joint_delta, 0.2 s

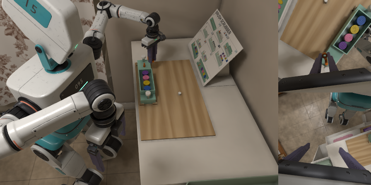R joints 142 37 -113 98 -49 96 -126, 400 -183 284, 0 0 -100, 0 100 0, 128. L joints 71 112 -66 119 -81 92 -11, 258 511 96, 1 1 -100, -34 -94 -1, 23. Torso joints 274. Base. Camera 641 -458 926, -30 61 -73, 91 42 -2

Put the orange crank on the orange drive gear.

R500499500499500501500500 L501566491560525481636477 T499 B500500500
